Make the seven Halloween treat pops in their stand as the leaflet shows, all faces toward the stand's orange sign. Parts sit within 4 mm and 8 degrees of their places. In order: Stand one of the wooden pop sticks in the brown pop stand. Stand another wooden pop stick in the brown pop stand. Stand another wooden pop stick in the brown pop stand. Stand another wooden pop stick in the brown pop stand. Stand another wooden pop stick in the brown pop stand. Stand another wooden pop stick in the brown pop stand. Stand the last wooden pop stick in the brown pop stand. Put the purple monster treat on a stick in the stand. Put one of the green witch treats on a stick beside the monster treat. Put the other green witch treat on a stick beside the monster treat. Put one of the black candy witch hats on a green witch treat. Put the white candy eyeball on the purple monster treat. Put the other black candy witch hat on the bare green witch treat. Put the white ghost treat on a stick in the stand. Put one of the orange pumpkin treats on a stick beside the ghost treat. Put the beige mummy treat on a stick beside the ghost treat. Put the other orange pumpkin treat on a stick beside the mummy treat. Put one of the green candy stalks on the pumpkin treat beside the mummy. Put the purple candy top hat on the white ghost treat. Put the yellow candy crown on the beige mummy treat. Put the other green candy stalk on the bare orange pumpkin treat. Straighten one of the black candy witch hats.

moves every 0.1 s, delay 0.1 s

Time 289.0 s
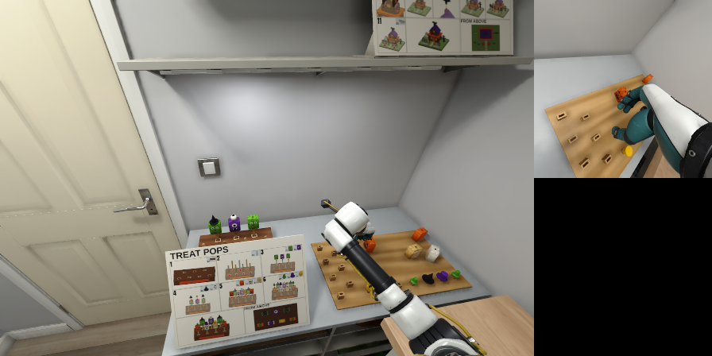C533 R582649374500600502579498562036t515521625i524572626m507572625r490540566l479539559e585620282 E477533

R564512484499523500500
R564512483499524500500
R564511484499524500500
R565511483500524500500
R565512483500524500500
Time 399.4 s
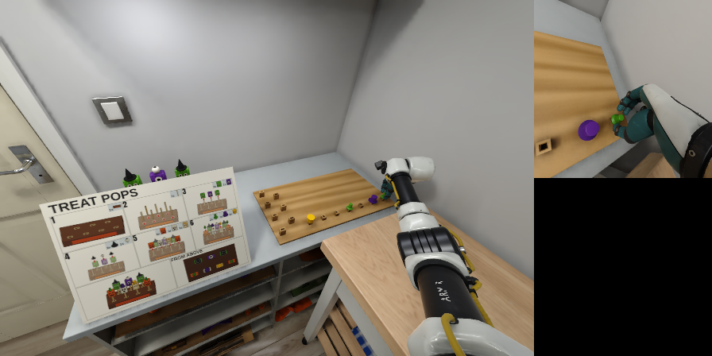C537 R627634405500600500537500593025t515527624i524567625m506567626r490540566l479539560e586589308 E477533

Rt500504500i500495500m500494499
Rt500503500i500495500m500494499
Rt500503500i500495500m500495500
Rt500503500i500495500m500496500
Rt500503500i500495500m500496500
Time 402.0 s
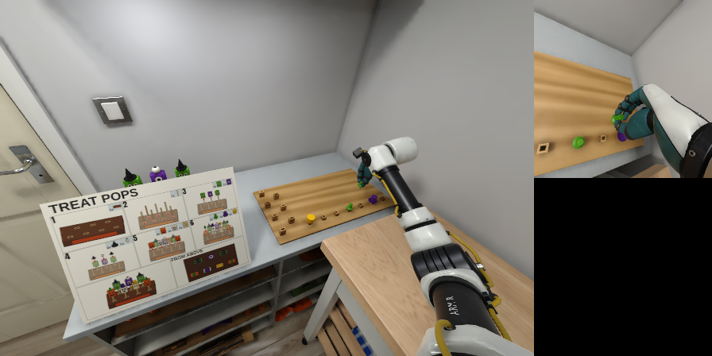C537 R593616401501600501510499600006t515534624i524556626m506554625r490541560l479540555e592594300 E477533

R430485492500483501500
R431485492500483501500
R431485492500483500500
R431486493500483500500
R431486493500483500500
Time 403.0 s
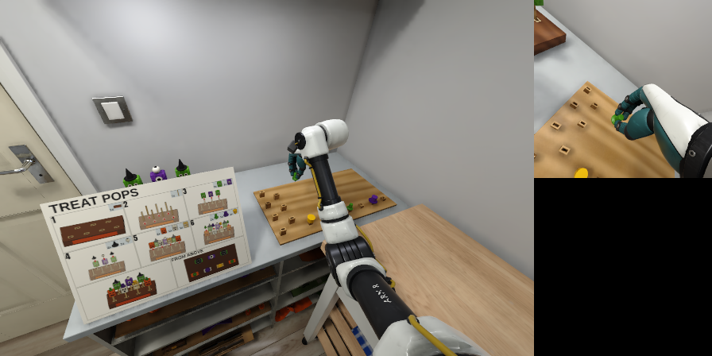C537 R526603393500600500454500589006t515534624i524556626m506554625r490541560l479540554e551606312 E477533

R432486492500483500500
R432486492500484500500
R432485492500484500500
R431485492501483500500
R431485492501483501500
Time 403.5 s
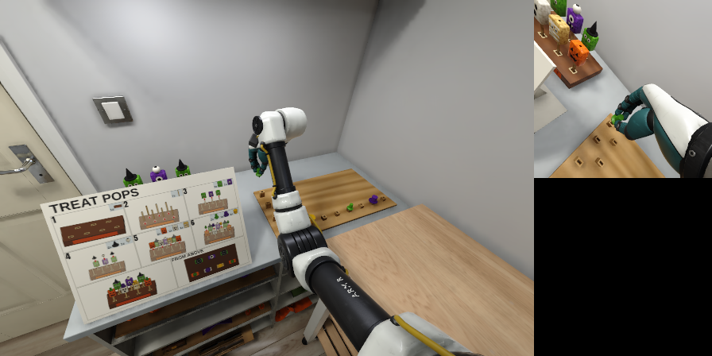C537 R492597390500600500431500572006t515534624i524556626m506554625r490541560l479540554e523600314 E477533

R432486492500484501500
R433486492500484500500
R433486492501484500500
R437486492501485500500
R443487493500486501500
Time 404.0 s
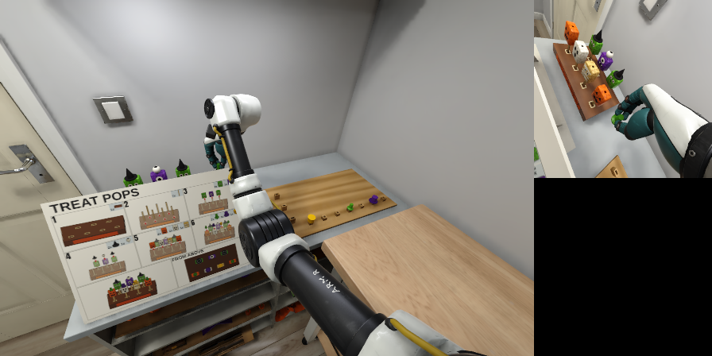C537 R459591386500600500414500550006t515534624i524556626m506554625r490541560l479540554e503586312 E477533

R455489494500489501500
R467492495501492501500
R482495497501496501500
R493497498
Rt502505499m500499500
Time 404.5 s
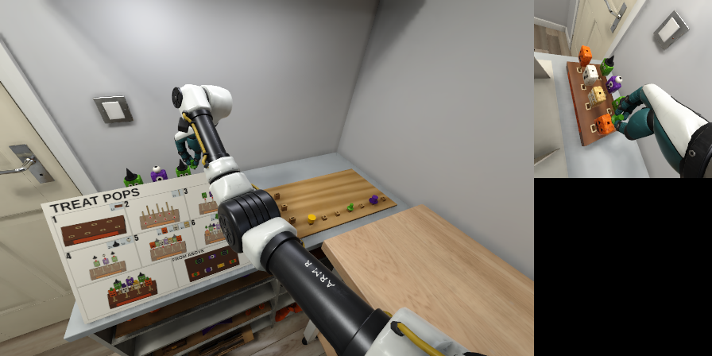C537 R442588384500600500407500537006t515534624i524556626m506554625r490541560l479540554e495572312 E477533

hold
hold
hold
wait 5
R500499500
hold
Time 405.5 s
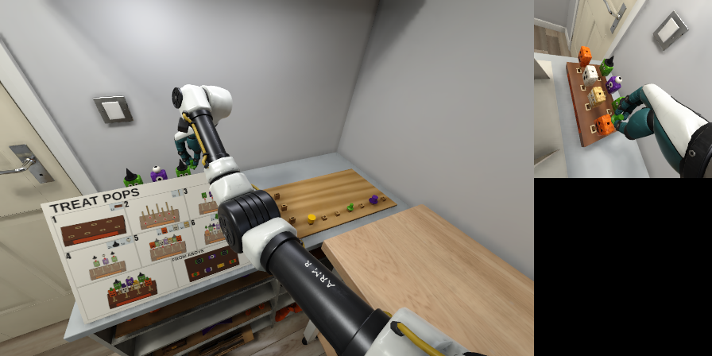C537 R442588384499600500407499537006t516534624i524556626m506554625r490541560l479540554e494572312 E477533

hold
hold
R500507500501500501500
R500516501
R500520501501500501500
R500515501501500501500
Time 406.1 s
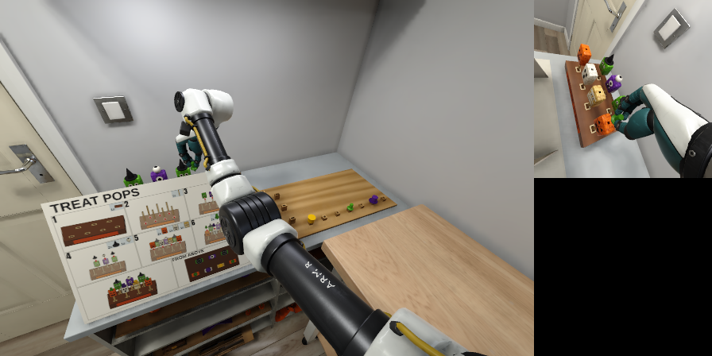C537 R442591385498600501407498537006t516534624i524556626m506554625r490541560l479540554e495574312 E477533

R500508499
hold
hold
R500499498
hold
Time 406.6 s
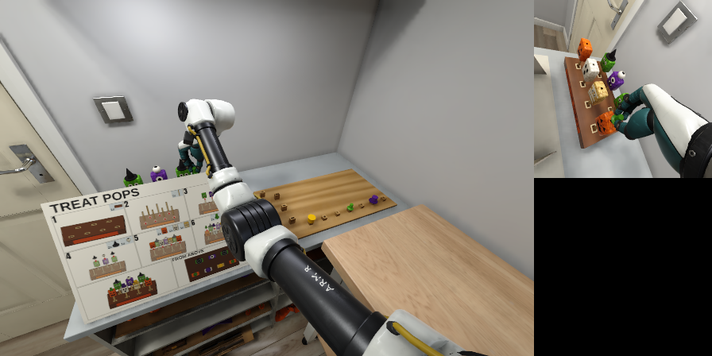C537 R442596386497600501407497537006t516534624i524556626m506554625r490541560l479540554e495577311 E477533

hold
hold
R499500499
R499503499
R499504499
R500504498
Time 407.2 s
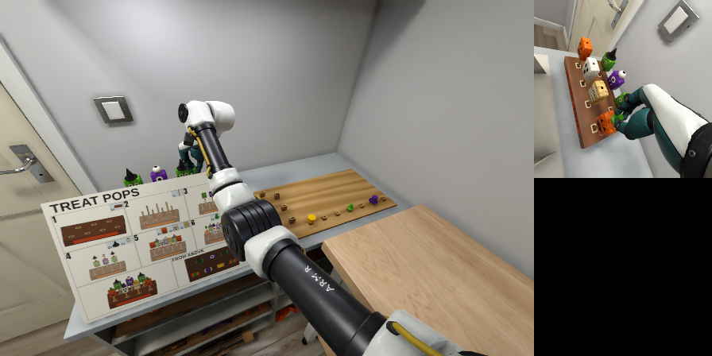C537 R442597386497600501407497537006t516534624i524556626m506554625r490541560l479540554e495578311 E477533

R500504497
R499504497
R499504497
R499503497
R500502497t500504499
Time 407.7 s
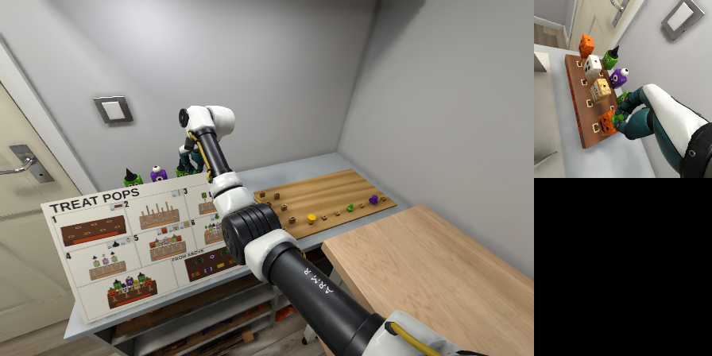C537 R442600385497600501407497537006t516534624i524556626m506554625r490541560l479540554e496580310 E477533

hold
R500499498
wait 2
Rt500502499i500498499
Rt501500500i500499500m500499500
Rt500498500i500502500m500502500
Rt500496500i500505500m500505500
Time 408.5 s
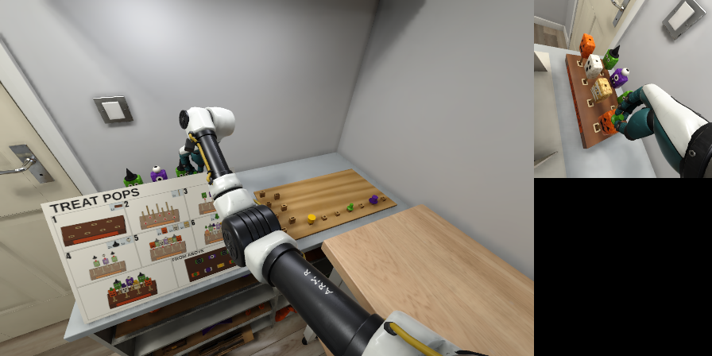C537 R442600385497600501407497537007t515533624i524556626m506554625r490541560l479540554e495580310 E477533

Rt500490500i501513500m500514500r500500502l500500501
Rt500488500i500515499m500516500l500500502
Rt500493500i499510499
Rt500498500i499504500m500505500r500500502l500500502
hold
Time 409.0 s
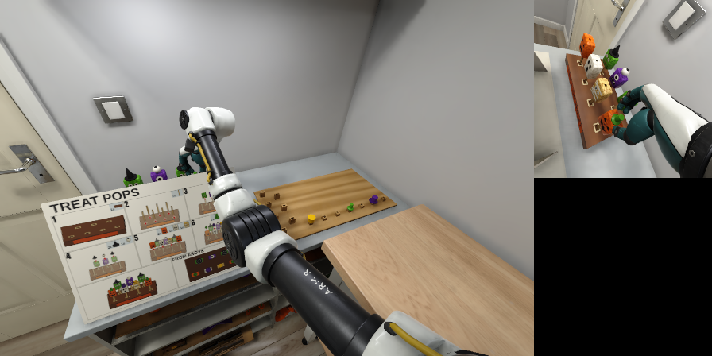C537 R442600385498600501407497537034t515522624i524571625m507570625r490541562l479540556e496581310 E477533

Rr500500502l500500502
R500491498r500500502
R500479498
R511473499500502500500r500499501l500499501
R530479501500506500500r500499501
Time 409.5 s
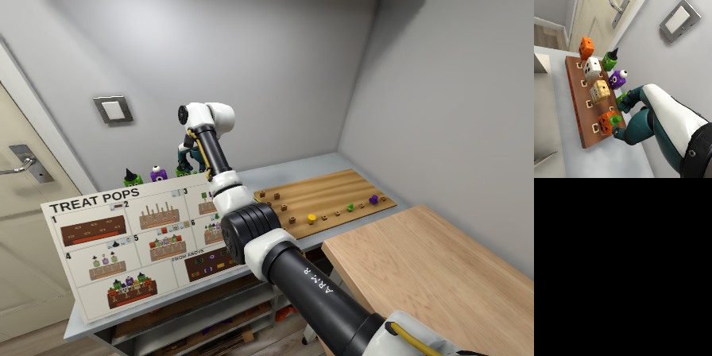C537 R443596385497600501407497537034t515522624i524572626m507571625r490541565l478540558e495579310 E477533

R549492502500510500500
R560503503500512500500
R565509503499513500500
R567512504499513500500
R567512503499513499500
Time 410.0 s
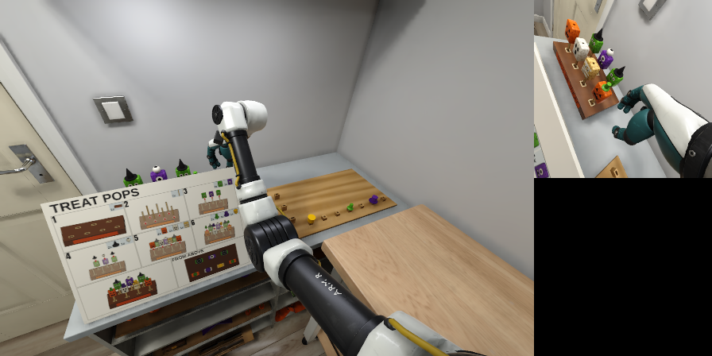C537 R468595387497600502416497554034t515522624i524572626m507571625r490540566l478539559e505590312 E477533

R566512503499513499500
R566511503499513499500
R566511504500513500500
R566511504500513500500
R566511503499513499500
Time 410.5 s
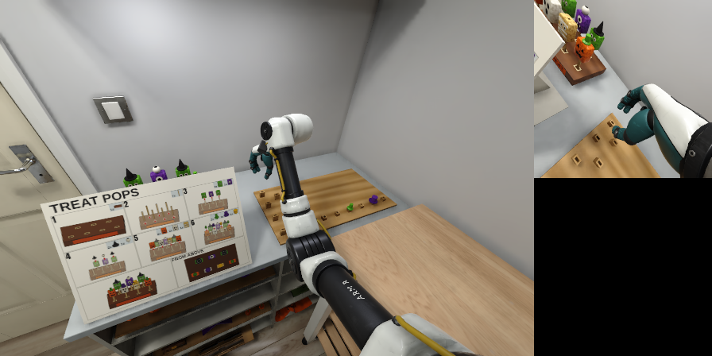C537 R504602390498600502431497573034t515522624i524572626m507571625r490540566l478539559e534604313 E477533

R566511503499513499500
R566511503500514499500
R566511503500514500500
R566511503500513500500
R566511504500513500500
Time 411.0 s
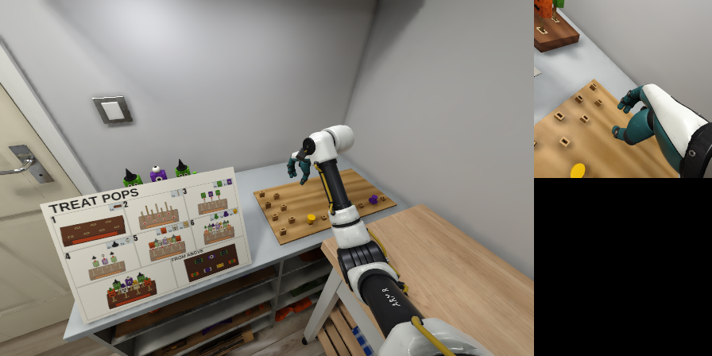C537 R534608393499600501448498585034t515522624i524572626m507571625r490540566l478539559e558607310 E477533

R566511504500513500500
R565511503500513500500
R565511503500513499500
R566511503500513499500
R567511504500513500500
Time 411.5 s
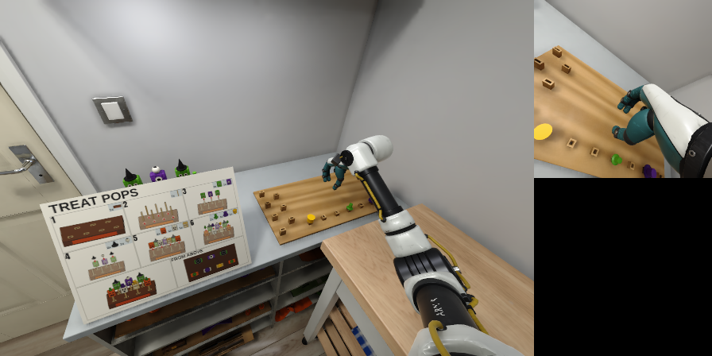C537 R566614395500600501468499595034t515522624i524572626m507571625r490540566l478539559e586600301 E477533

R567511504500514500500
R567511504500514500500
R563510503500513499500
R558509502500512499500
R548507501500510499500
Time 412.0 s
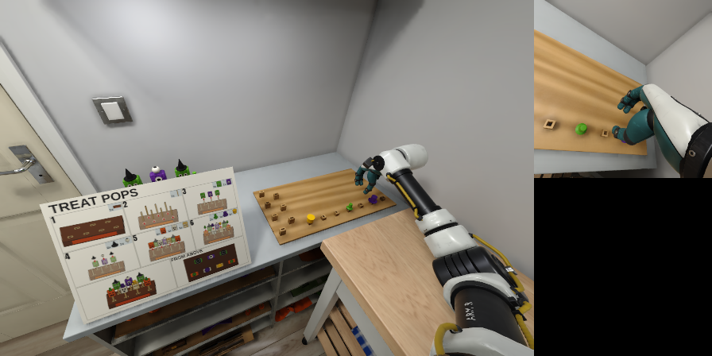C537 R599621398500600500490500599034t515522624i524572626m507571625r490540566l478539559e599590295 E477533

R538505501500508499500
R523503500
R510501499500502500500
hold
hold
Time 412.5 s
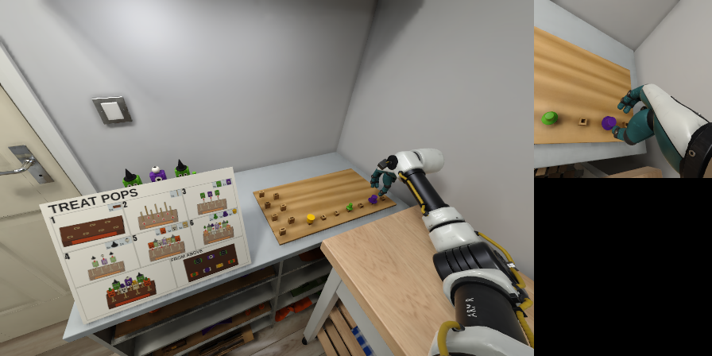C537 R613623399500600500499500600034t515522624i524572626m507571625r490540566l478539559e599588297 E477533

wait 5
R499497498
hold
hold
R499497498
hold
hold
hold
R500510498
R500521498
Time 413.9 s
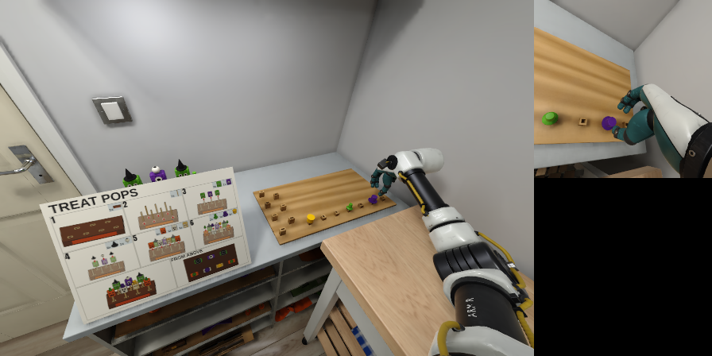C537 R613623399500600500500500600034t515522624i524572626m507571625r490540566l478539559e599588297 E477533

R500527498
R500522498
R499512498
R499503498
R499498498
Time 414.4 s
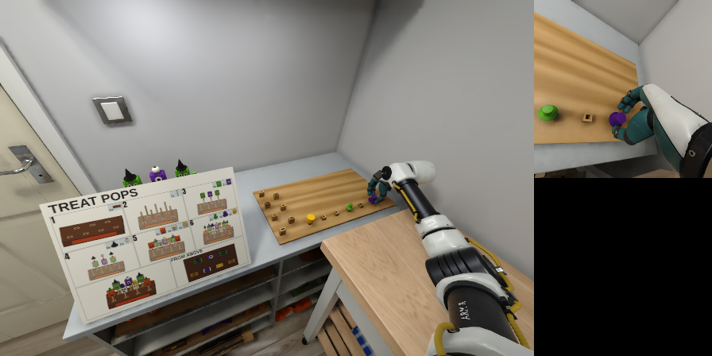C537 R613634399500600500500500600034t515522624i524572626m507571625r490540566l478539559e597592296 E477533

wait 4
Rt500505500i500494500m500495500
hold
Rt500505500i500494500m500495500
Rt500504500i500494500m500495500
Rt500504500i500494500m500495500
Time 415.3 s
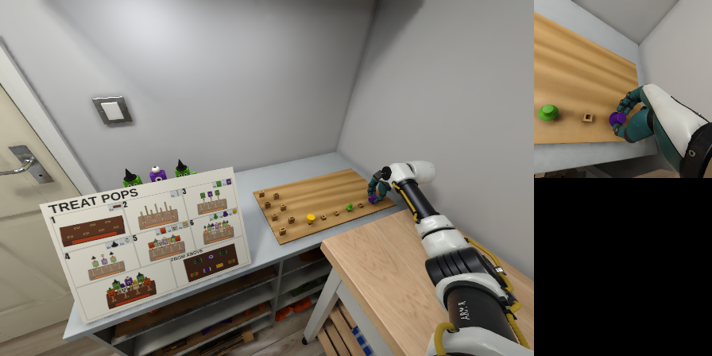C537 R613634399500600500500500600023t515527624i524565626m507566625r490540566l478539559e597592296 E477533

Rt500504500i500494500m500495500
Rt500504500i500493500m500495500
Rt500499500i500499499m500495500
Rm500495500
Rt500507498i499495498m500499499
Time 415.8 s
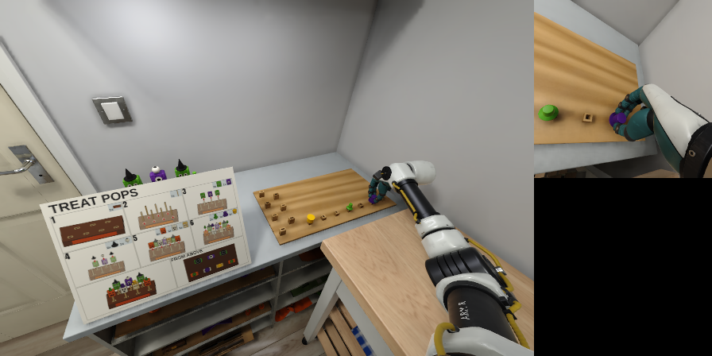C537 R613634399500600500500500600016t515528625i524559626m507559626r490540566l478539559e597592296 E477533

Rt500509498r500501498l501500498
Rr500500497
Rt501506499l501500497
Rt502506499r500500497
Rl500501498
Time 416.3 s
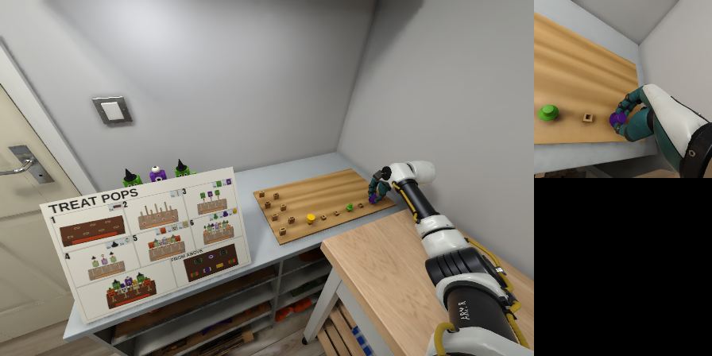C537 R613634399500600500500500600015t514530625i524559626m507560625r491540562l479539556e597592296 E477533

hold
hold
R499485498
R497472498
R485462497501499499500
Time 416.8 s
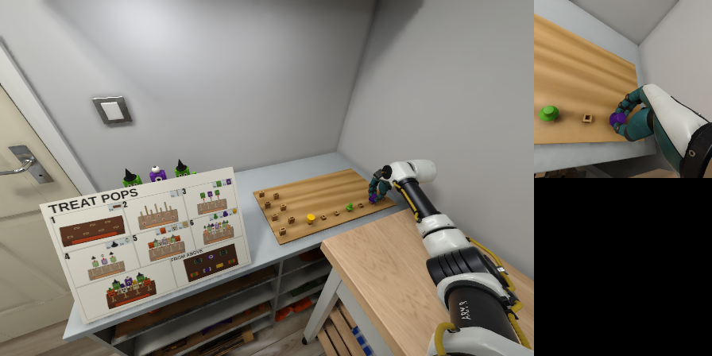C537 R613631399500600500500500600015t515530625i524559626m507560625r490540561l479540555e598591296 E477533

R469463496
R451469495500498500500
R440476495500497501500t502507499i499494499r499501499
R434481495500496500500l500500499
R434482495500496500500
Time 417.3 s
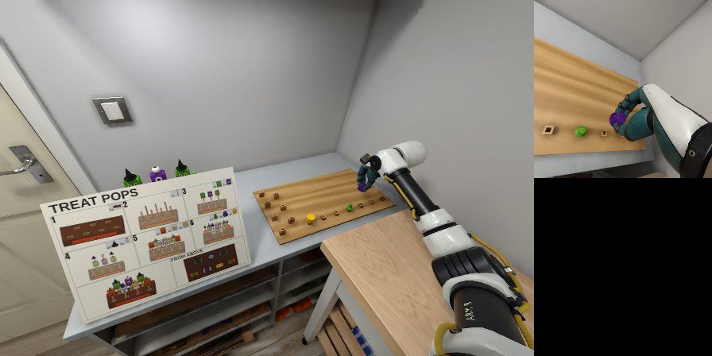C537 R593617398500600501496499600015t515530625i524559626m507560625r490541561l479540555e599590295 E477533

R434482495500496500500
R433481495500497500500
R433481494499497500500
R433481495499496500500
R434481495500496500500
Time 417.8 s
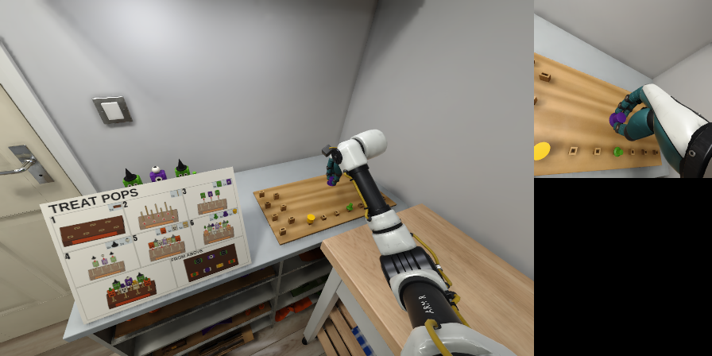C537 R561609395500600500491500600014t515530625i524559626m507560625r490541560l478540554e580602304 E477533

R434481495500496500500
R435481494500497500500
R434481494500497500500
R433482495500496500500
R433482495500496500500
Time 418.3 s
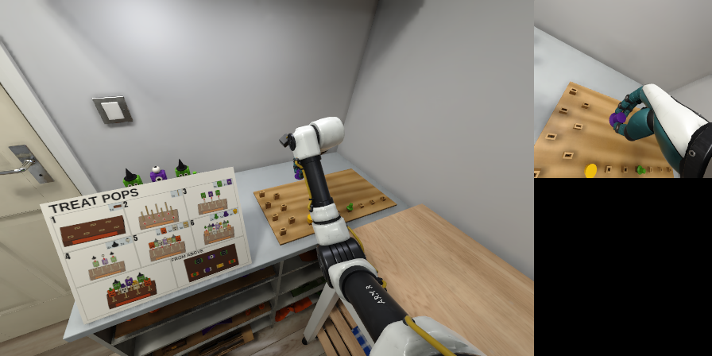C537 R529600393500600501485499599014t515530625i524559626m507560625r490541560l478540554e547607312 E477533

R434482495500496500500
R434481495500497500500
R435481495500497500500
R435481494500497500500
R439483494500497500500
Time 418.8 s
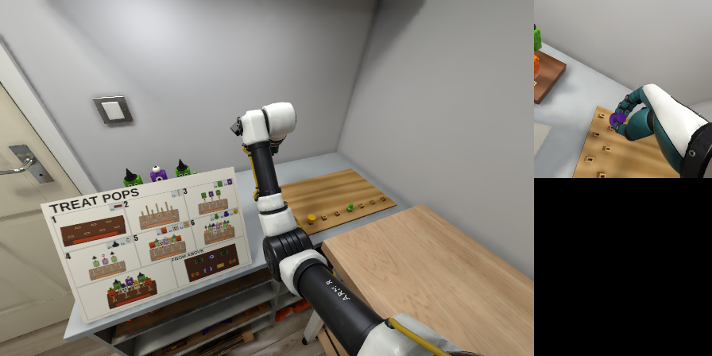C537 R496592391500600500479500598014t515530625i524559626m507560625r490541560l478540554e515599312 E477533

R446485495500497500500
R457488496501497500500
R468490497
R482494498
hold
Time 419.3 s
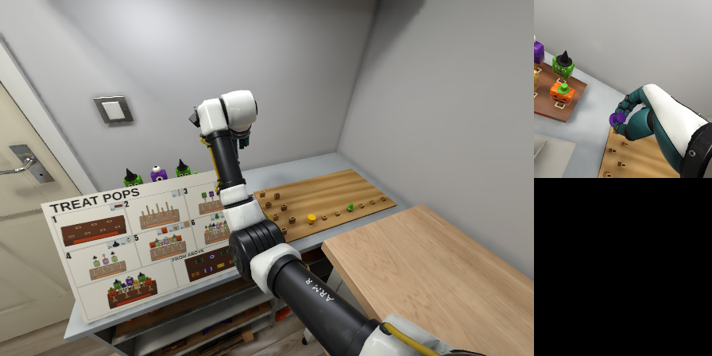C537 R475586389501600500475500597014t515530625i524559626m507560625r490541560l478540554e499589308 E477533

R499498498
hold
hold
B501503501
B503514506
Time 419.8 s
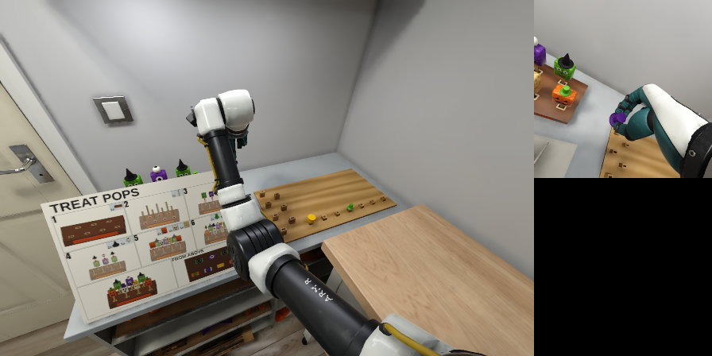C537 R474586389500600501475499597014t515530625i524559626m507560625r490541560l478540554e497589308 E477533

B505528513
B507541519
B509551523
B510557526
B510558527
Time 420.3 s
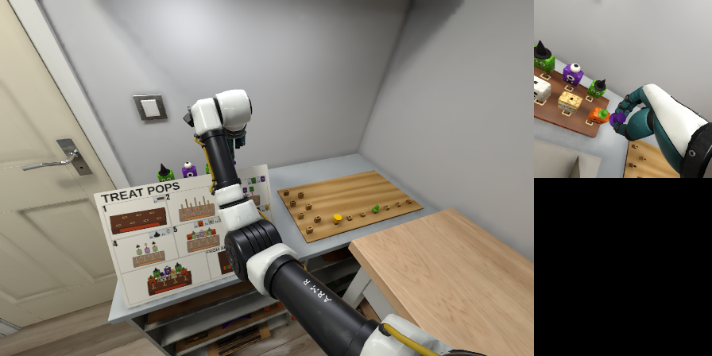C537 R472586388500600501475500597014t515530625i524559626m507560625r490541560l478540554e500588308 E477533

B509555525
R505498500 B509549522
B507538518
B504525512
B502511505
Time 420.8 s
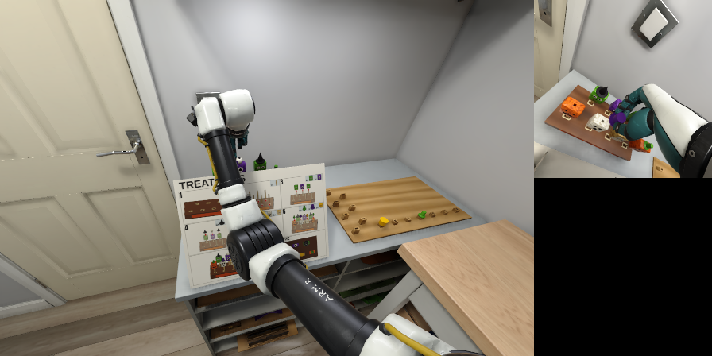C537 R475586389501600501475500597014t515530625i524559626m507560625r490541560l478540554e501589308 E477533

hold
hold
hold
hold
hold
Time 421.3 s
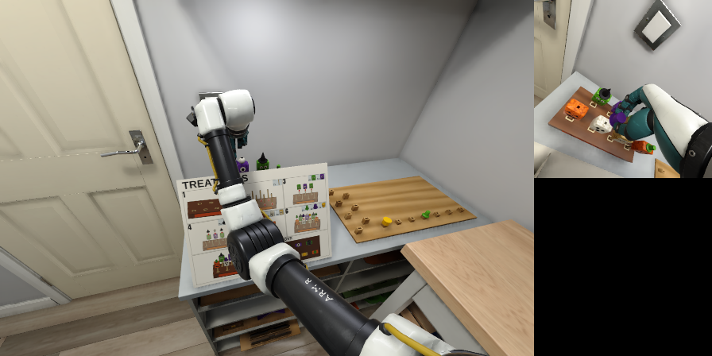C537 R474586389500600501475500597014t515530625i524559626m507560625r490541560l478540554e497589308 E477533

hold
hold
hold
hold
hold
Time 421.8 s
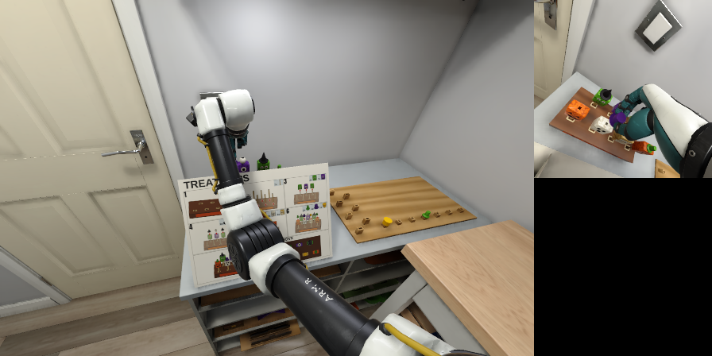C537 R474586389500600501475499597014t515530625i524559626m507560625r490541560l478540554e498589308 E477533

hold
hold
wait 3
R501509499502500502500
R502519499503500504500
R502524499
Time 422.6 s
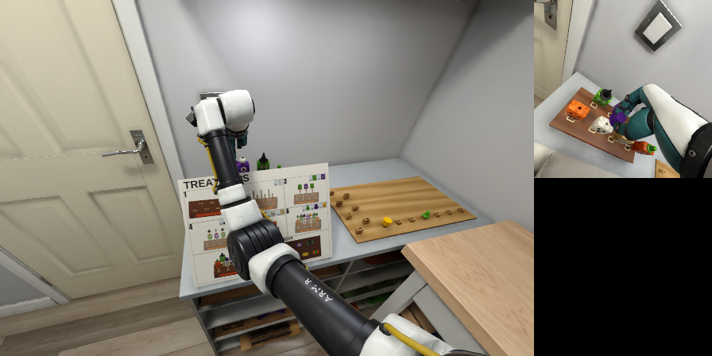C537 R474587389499600501475499597014t515530625i524559626m507560625r490541560l478540554e498590307 E477533

R501519499502500502500
R500511499
hold
hold
hold
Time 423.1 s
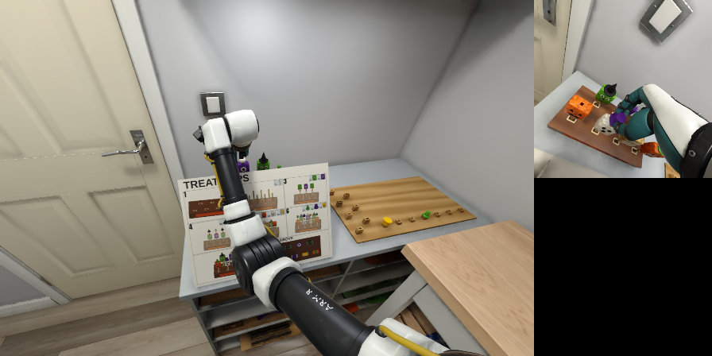C537 R474596390496600504475495597014t515530625i524559626m507560625r490541560l478540554e500597304 E477533

R500500499
R500502499
R500504498
R499504498
R499503498
R499503498
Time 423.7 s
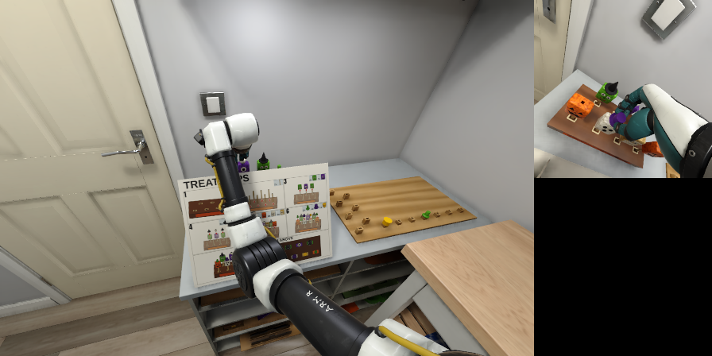C537 R474598389496600504475495597014t515530625i524559626m507560625r490541560l478540554e500598304 E477533

R500504498
R500504498
R500503498
hold
hold
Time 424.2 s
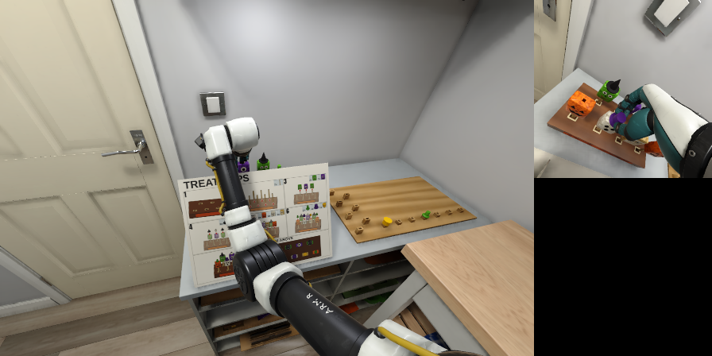C537 R475600389496600504475495597014t515530625i524559626m507560625r490541560l478540554e500600303 E477533

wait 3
Rt501503499i499497499m500499500
Rt500501500i500499500m500500501
Rt500498500i500502500m500502500
Rt500496500i500504500m500505500
Rt500490499i500513499m500511499r500500502l500500501
Rt500489500i499516499m500513500l500499502
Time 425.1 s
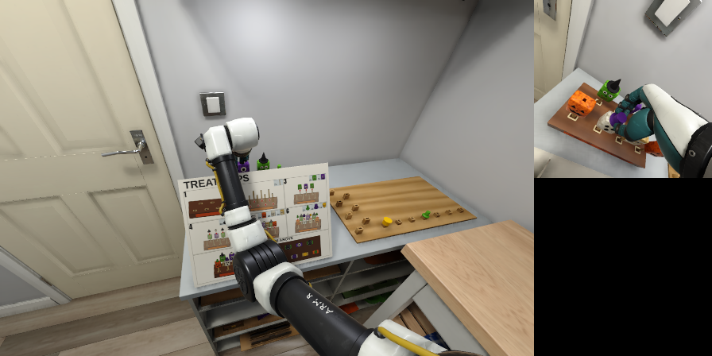C537 R475600389496600504475495597019t515528625i524561626m507562625r490541560l478540554e500600303 E477533

Rt500494500i499511499m500509500r500500503l501498503
Rl501499503
Ri500500499r500500502
Ri500499500r500500502
R499491499l500500501
R499480499l500500501
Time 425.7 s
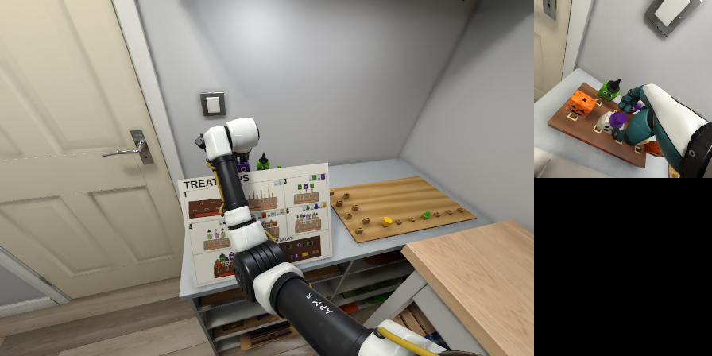C537 R475600389496600504475495597041t515519625i523575625m507574625r490541564l479539558e500600303 E477533

R506469500500498500500r500499501
R519465503500495500500
R536473508499492499500
R550492513499489499500
R559508516499486499500
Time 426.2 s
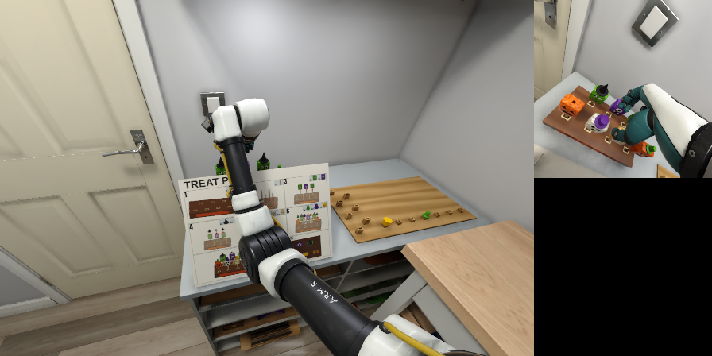C537 R482589391496600503469496595041t515519625i523574625m507574625r490540566l478539559e505594310 E477533

R561515516499485499500
R561515515499485499500
R561515513500485500500
R561515511500485500500
R561515508500485499500
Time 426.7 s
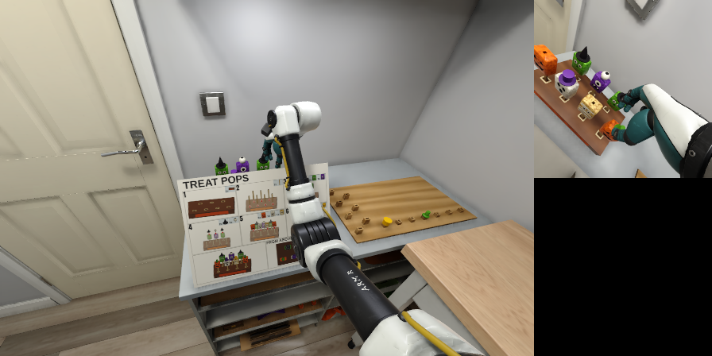C537 R511595399498600501447498585041t515519625i523574625m507574625r490540566l478539559e534596318 E477533

R562515505499485499500
R562516500499485500500
R563516495500485500500
R563516490500485500500
R561516485500485499500
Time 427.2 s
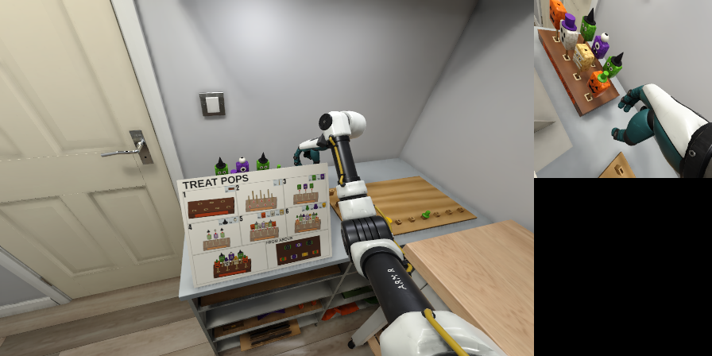C537 R542604402499600499427499568041t515519625i523574625m507574625r490540566l478539559e562593318 E477533

R560516480500485500500
R559515476500486500500
R557514472500486500500
R556514469500486500500
R555514466500486500500
